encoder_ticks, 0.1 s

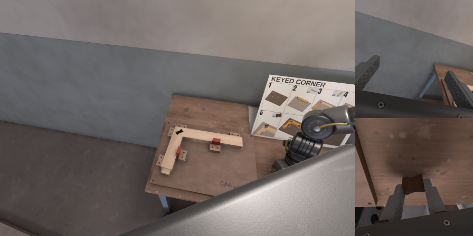R joints 65 82 -121 120 -53 -16 -45, 156 -478 53, -28 7 -96, -25 -97 0, 33. L joints 0 55 36 127 -63 5 -96, 483 390 427, 77 -59 -25, -59 -80 9, 110. Torso joints 875. Base. Head -20 54. Camera 120 -25 742, 55 -20 -81, -33 -94 0
2791,2977,672,3412,1445,1865,1540,33,2044,2674,2453,3496,1332,2104,953,110,875,0,0,2048,1826,2663

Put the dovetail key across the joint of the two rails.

2842,2988,714,3510,1344,1872,1666,0,2046,2674,2451,3493,1333,2104,951,110,875,0,0,2048,1827,2663
